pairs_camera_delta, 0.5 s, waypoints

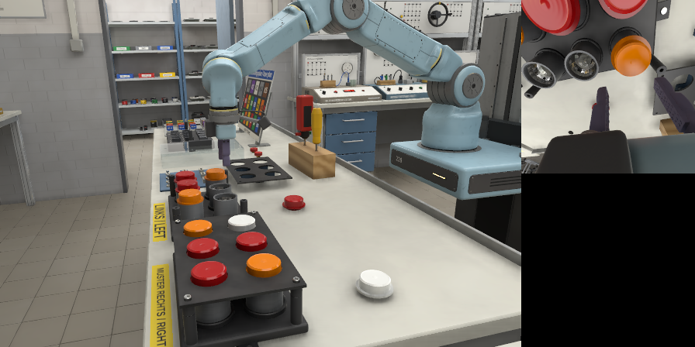R -80 -31 900, 2 96 29, -24 -28 93, 55. Base. Camera 335, -3 -96 -28

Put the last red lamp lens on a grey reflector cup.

position x=+162 y=+70 z=-26 rotation rx=+0.0 ry=+0.0 rz=-0.3 | base forward=+0 left=+0 turn_left=+0.0
